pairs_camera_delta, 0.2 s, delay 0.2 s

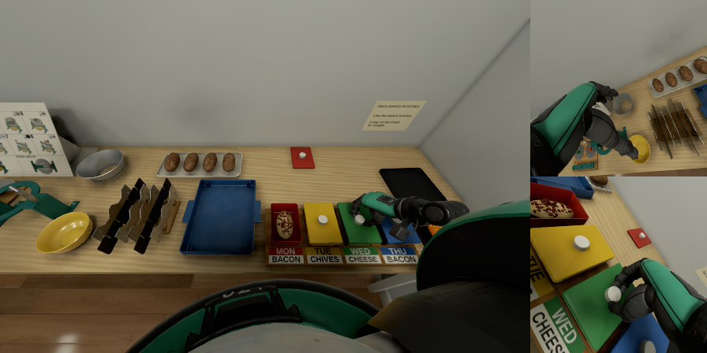R 310 134 573, -1 63 77, -49 -68 55, 20, tips 15 27 124, 24 64 125, 6 60 125, -10 43 56, -22 42 51. L -483 -131 268, 0 64 77, 21 75 -63, 96, tips 15 12 123, 21 -106 124, 4 -106 125, -13 -107 122, -28 -104 102. Base. Head -12 50. Camera 609, 0 -64 -77

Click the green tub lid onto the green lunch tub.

R: position x=+2 y=-1 z=+3 rotation rx=-0.3 ry=-0.3 rz=+0.3 grip=-16 thumb thumb_x=+2 thumb_y=+24 thumb_z=-7 index index_x=-1 index_y=-11 index_z=-3 middle middle_x=+0 middle_y=-8 middle_z=-4 ring ring_x=+0 ring_y=+0 ring_z=+0 little little_x=+0 little_y=+0 little_z=+0 | L: position x=+3 y=-3 z=+2 rotation rx=-0.2 ry=-0.1 rz=+0.1 | base forward=+0 left=+0 turn_left=+0.0
